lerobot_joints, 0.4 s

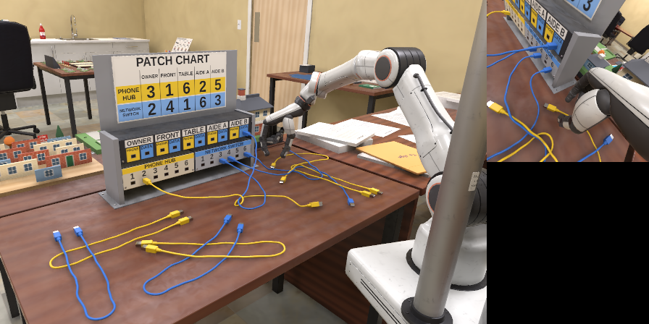R joints -2 42 69 21 73 -90, 736 175 48, -16 10 -98, 53 85 0, 22, tips 21 36 176, 21 97 178, 9 62 105, -14 57 94, -30 56 84. Torso joints 330. Base. Camera -505 655 508, 90 -26 -36, -27 -96 2
{"j1.pos": -2.1, "j2.pos": 41.8, "j3.pos": 68.7, "j4.pos": 21.3, "j5.pos": 72.6, "j6.pos": -90.2, "grip.pos": 16, "thumb_x.pos": 21.2, "thumb_y.pos": 36.0, "thumb_z.pos": 176.4, "index_x.pos": 21.4, "index_y.pos": 97.3, "index_z.pos": 177.7, "middle_x.pos": 9.2, "middle_y.pos": 62.0, "middle_z.pos": 104.8, "ring_x.pos": -13.7, "ring_y.pos": 56.9, "ring_z.pos": 93.7, "little_x.pos": -30.1, "little_y.pos": 55.6, "little_z.pos": 84.2, "t1.pos": 330.5, "forward.pos": 0.0, "left.pos": 0.0, "turn_left.pos": 0.0}

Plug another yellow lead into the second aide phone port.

{"j1.pos": -3.6, "j2.pos": 39.0, "j3.pos": 73.5, "j4.pos": 22.8, "j5.pos": 70.2, "j6.pos": -90.1, "grip.pos": 16, "thumb_x.pos": 21.1, "thumb_y.pos": 35.4, "thumb_z.pos": 176.4, "index_x.pos": 21.1, "index_y.pos": 96.6, "index_z.pos": 177.6, "middle_x.pos": 9.1, "middle_y.pos": 61.9, "middle_z.pos": 104.6, "ring_x.pos": -13.8, "ring_y.pos": 57.6, "ring_z.pos": 93.1, "little_x.pos": -29.9, "little_y.pos": 55.9, "little_z.pos": 84.2, "t1.pos": 330.5, "forward.pos": -0.1, "left.pos": -0.1, "turn_left.pos": 0.0}
